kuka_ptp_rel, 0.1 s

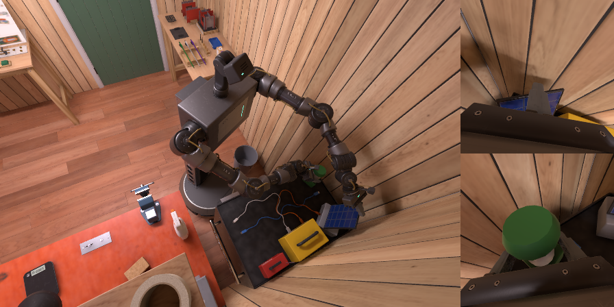R joints 62 -10 -87 62 -14 -36 -103, 632 237 96, 62 57 -54, 67 -74 0, 78. L joints 95 6 -109 46 -30 -14 -60, 873 86 273, 82 -17 -54, -20 -98 0, 0. Torso joints 921. Base. Camera 470 -560 1280, -23 42 -88, 77 63 9

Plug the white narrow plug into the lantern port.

R: PTP_REL {A1 0.09, A2 1.47, A3 0.39, A4 3.44, A5 -0.80, A6 -1.90, A7 0.67}
L: PTP_REL {A1 0.00, A2 -0.09, A3 0.00, A4 -0.09, A5 -0.03, A6 0.00, A7 0.00}
